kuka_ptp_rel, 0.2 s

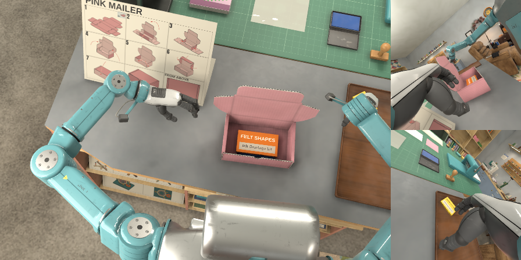R joints 88 40 -77 89 45 -92 82, 621 -282 88, -1 0 -100, 79 -61 -1, 80, tips 15 -1 124, 21 94 125, 4 94 125. L joints 74 67 -67 93 145 -64 -67, 474 234 135, -7 -52 -85, -24 84 -49, 55, tips 15 -12 125, 21 -82 126, 4 -81 125. Torso joints 262. Base. Camera -19 97 1283, 37 8 -93, 22 -97 1

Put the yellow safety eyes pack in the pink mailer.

R: PTP_REL {A1 0.99, A2 -5.73, A3 0.53, A4 -15.96, A5 -0.79, A6 3.30, A7 -3.14}
R: GRIP(79.9)
L: GRIP(54.9)
